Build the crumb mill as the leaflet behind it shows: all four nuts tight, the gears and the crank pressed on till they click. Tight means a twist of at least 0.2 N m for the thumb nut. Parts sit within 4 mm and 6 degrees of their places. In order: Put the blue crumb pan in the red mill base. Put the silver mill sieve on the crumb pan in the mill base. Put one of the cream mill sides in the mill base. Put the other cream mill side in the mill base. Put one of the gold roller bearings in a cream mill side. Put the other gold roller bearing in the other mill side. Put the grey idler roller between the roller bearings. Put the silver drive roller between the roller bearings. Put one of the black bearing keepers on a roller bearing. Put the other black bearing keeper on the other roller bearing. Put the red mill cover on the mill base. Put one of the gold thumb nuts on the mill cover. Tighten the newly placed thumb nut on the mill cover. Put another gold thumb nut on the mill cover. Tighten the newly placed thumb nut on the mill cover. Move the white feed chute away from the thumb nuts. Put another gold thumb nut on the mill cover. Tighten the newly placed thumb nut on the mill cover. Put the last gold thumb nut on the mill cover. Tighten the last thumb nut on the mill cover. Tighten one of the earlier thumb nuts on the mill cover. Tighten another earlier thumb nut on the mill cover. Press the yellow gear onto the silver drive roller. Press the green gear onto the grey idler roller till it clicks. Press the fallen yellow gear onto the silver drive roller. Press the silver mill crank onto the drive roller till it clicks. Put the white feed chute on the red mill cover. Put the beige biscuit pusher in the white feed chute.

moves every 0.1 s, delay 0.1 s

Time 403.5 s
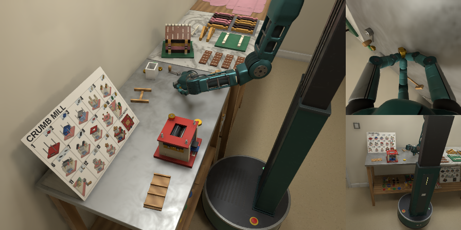C543 R508701515459575552458535416005t500487651i513507652m497502650e586640473

Ri501501500m499501500
Rt500498500i502501500m498501500
R500500500t500498500i502501500m497502500
Rt500497500i503502500m497502500
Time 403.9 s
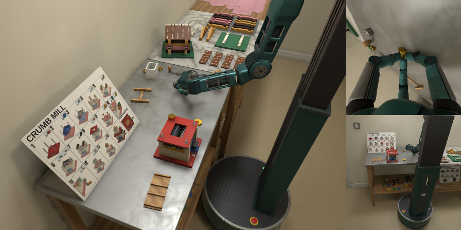C543 R509701515459575552458535416008t500485652i514508652m496502650e586640473

Rt500497500m497502500
Rt500499500
Rt500501500
Rt500501500
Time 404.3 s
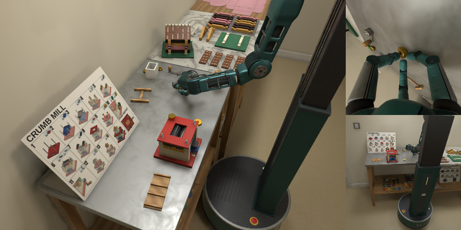C543 R509701515459575552458535416014t500483652i517510652m492504650e586640473

R500499499
R500497497
R501495494m498501501
R501492491m497502501
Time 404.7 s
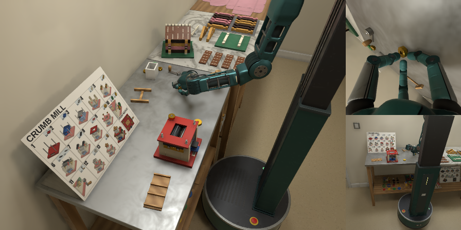C543 R509699514459575552458535416014t500483652i517510652m492505650e587640473

R501489489t500497500i502501500m491505501
R501485490t500496500i501501500m492505501
R500481492t500494501i503502501m491505501
R500479495
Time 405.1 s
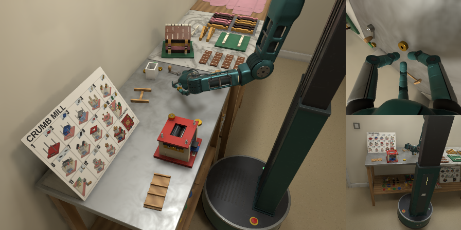C543 R509694510459575552458535416023t500480652i518510652m484509651e589640473

R500483497t500495501i504503501m494503501
R500491499
hold
hold
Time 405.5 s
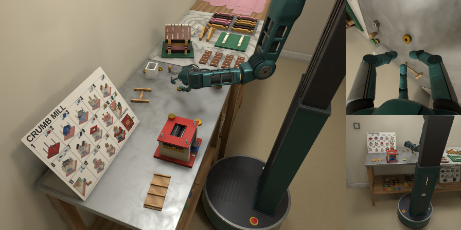C543 R509688509459575552458535416034t500474653i522513653m478513652e590640473

hold
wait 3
R500499501496499497500t500498500i502501500m498501500
R500497503491498493500
R500498506488497490500
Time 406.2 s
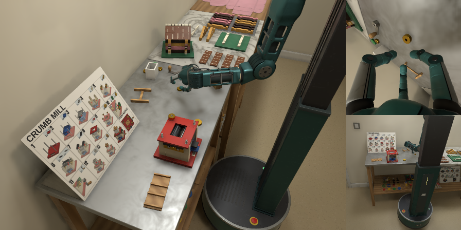C543 R509688509461578548460533414037t500473653i523513653m477513653e590640473

R500500508487496489500
R500502509487496489500
R500503510487496488500
R500504510487496488500
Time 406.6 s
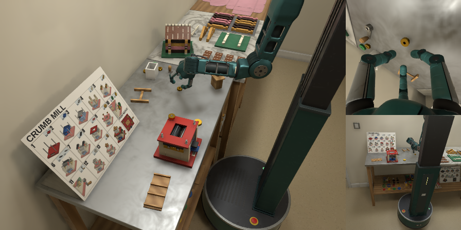C543 R509689512473591530470521407039t500472653i524514653m476514653e585639475

R500505510487497488500
R500506509488497488500
R500505507490497490500
R500504505492497491500
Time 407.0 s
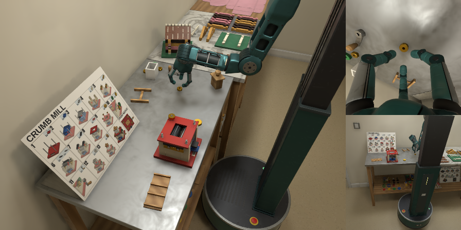C543 R510691516489599511478508403039t500472653i524514653m476514653e576637479

R500504504493498493500
R500503503495499495500
R500502501496499496500
hold
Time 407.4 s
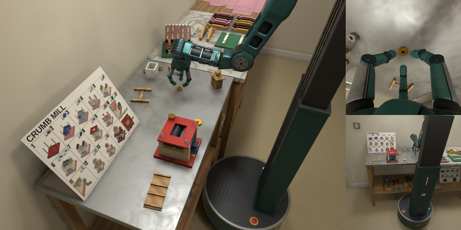C543 R510693517498600501481501402039t500472653i524514653m476514653e571636481

hold
R500500500
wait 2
R499509500500500499500
R499517500
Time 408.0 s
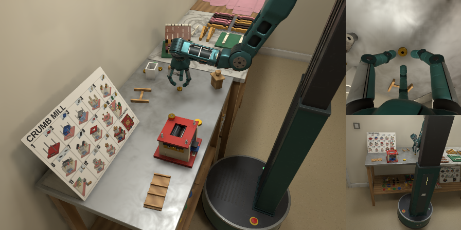C543 R510695517500600500481500402039t500472653i524514653m476514653e570635481

R499518500
R500516500
R501513500
R501510500
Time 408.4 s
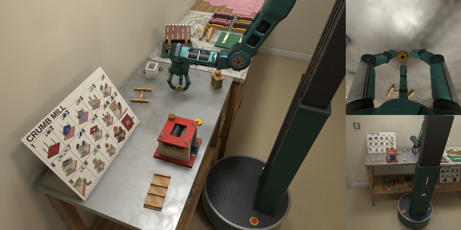C543 R510701517501600500481500402039t500472653i524514653m476514653e569635482

R500506500
hold
hold
Rt500504500i497498500m503498500
Rt500506500i495497500m505497500
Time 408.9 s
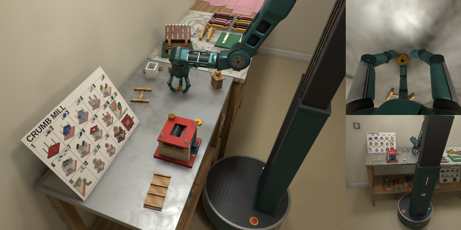C543 R510703517500600500481500402038t500473653i524514653m476514653e569635482

Rt500506500i495497500
Rt500506500i495497500m505497500
Rt500506500i495497500m505497500
Rt500506500i495497500m505497500
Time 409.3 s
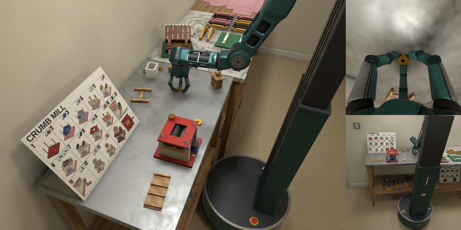C543 R510703517500600500481500402025t500480653i518510653m482511653e569635482

Rt500502499i498499499m502499499
Rt500505497i494496496m506496496
Rt500508495i490494494m510494494
Rt500510495i488493494m512493494
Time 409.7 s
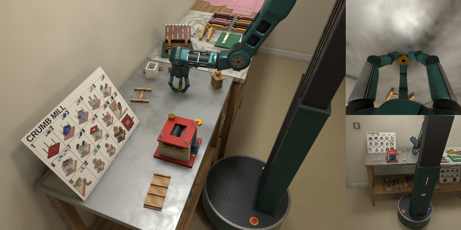C543 R510703517500600500481500402023t500481653i517510653m482510653e569635482

hold
hold
hold
R500498500
R500495500
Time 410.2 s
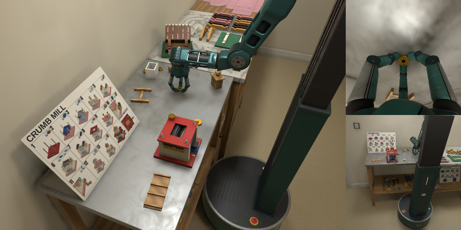C543 R510703517500600500481500402022t500482652i517510652m483510652e569635482

R500489500
R500482500
R500476500500499500500
R500473499500497500500
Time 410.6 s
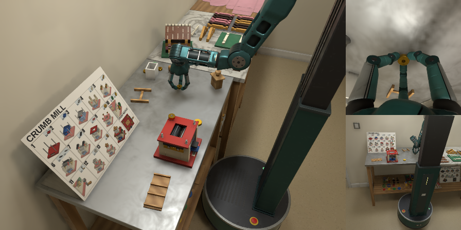C543 R510697517500600500481500402022t500482652i516510652m483510652e570635481

R500475498500494500500
R500479495500490499500
R500480490500486499500
R500479485500484500500
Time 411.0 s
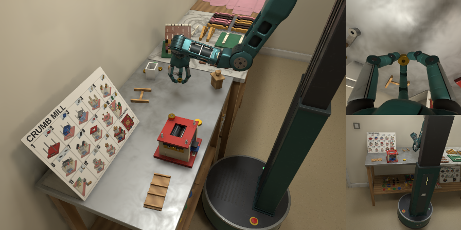C543 R510687515501600500493500400022t500482652i516510652m483510652e572636480

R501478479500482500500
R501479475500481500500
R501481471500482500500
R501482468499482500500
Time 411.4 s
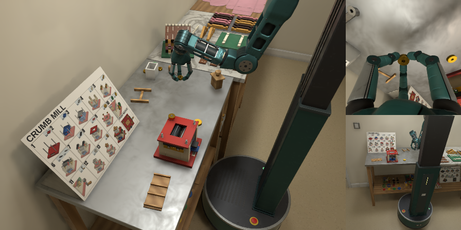C543 R510678506500600501520501402022t500482652i516510652m483510652e577638477

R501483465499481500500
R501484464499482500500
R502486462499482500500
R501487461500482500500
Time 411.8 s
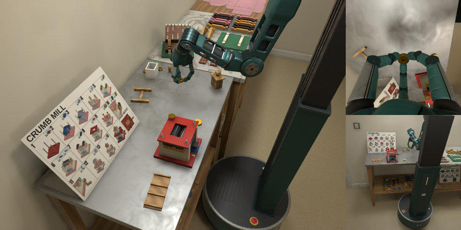C543 R511670490500600501546500411006t500488649i509505649m490506649e580639473

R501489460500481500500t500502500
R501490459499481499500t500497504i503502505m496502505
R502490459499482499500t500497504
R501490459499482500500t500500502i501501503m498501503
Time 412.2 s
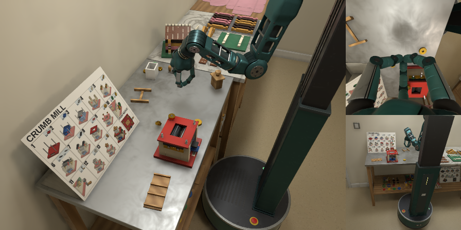C543 R512665473500600501569500428005t500489651i509505651m491505651e581639470

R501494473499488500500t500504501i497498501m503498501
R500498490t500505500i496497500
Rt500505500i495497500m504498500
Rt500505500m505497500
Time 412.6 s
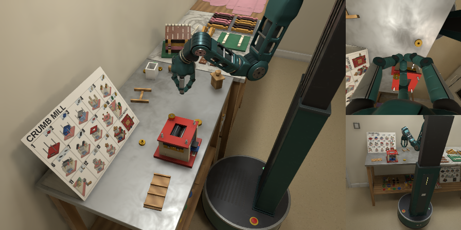C543 R512663463500600501579500439002t500491653i507504653m492505653e581638468

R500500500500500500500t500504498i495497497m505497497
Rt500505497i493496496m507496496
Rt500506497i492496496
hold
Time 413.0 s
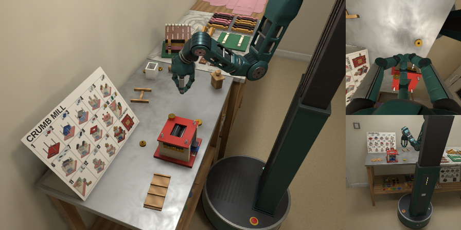C543 R512663463500600501579500439000t500493653i507504653m493504653e581638468

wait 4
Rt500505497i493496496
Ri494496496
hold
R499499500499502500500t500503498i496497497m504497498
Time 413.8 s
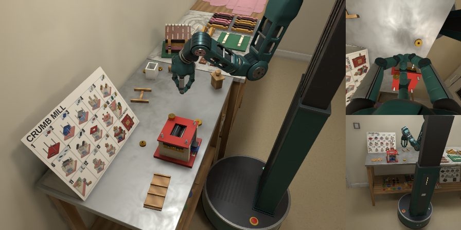C543 R512663463500600501579500438000t500493653i507504653m493504653e581638468

R496497498496506501500t500494499i504502499m496502499
R493496495493510501500t500486500i514508500m487508500
R491499493491512501500t500482500i518510500m484510500
R490502491489513501500t500485500
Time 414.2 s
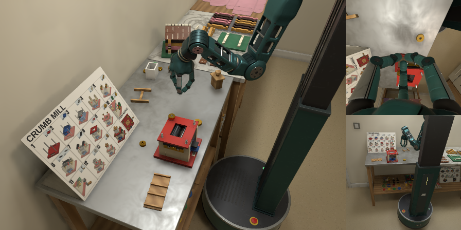C543 R509662460498599489568494427029t500477653i520511653m481511653e577638468

R489503490488514501500
R489504489488515501500
R489504488488514501500i500500499
R489503488488514500500
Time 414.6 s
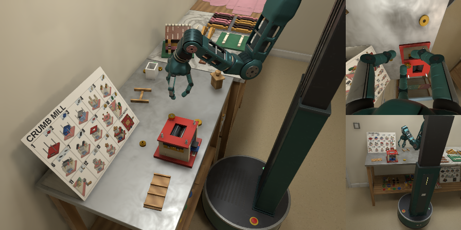C543 R505664455493596474554482418040t500472652i525514653m476514653e574637468

R490503489488514500500
R490503489488514500500
R489503488488513500500i500500501
R489502488488513499500
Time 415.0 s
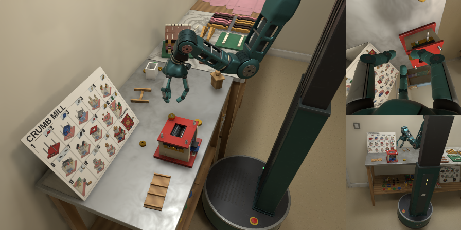C543 R500665450487590459536466413039t500472652i524514652m476514653e572636469

R490502489487514499500
R491501489487514498500
R491501489488514498500
R490500489488513498500
